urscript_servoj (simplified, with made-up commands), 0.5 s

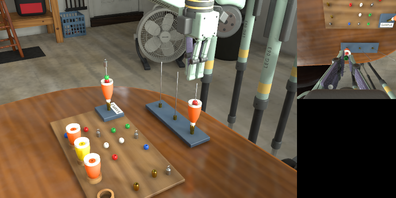R joints 37 110 -67 123 -62 96 -83, 535 180 977, 2 0 -100, -10 -99 0, 12. Torso joints 610. Base. Camera 1004 630 1258, -52 -70 -49, -80 59 1
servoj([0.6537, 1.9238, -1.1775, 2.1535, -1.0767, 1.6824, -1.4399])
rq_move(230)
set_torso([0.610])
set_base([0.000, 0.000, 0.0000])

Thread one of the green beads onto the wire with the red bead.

servoj([0.6606, 1.9258, -1.1549, 2.2036, -1.0462, 1.6723, -1.3922])
rq_move(235)
